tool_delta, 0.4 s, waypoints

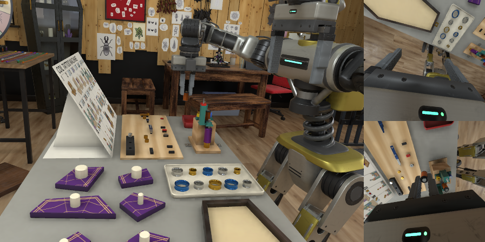R 30 208 1002, 0 100 0, 99 0 17, 17. L 217 64 565, 0 100 0, -35 0 94, 110. Base. Camera 383, 2 30 95, 100 -7 0

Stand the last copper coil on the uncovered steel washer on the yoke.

R442558494500500500483 L500500500 B500500500
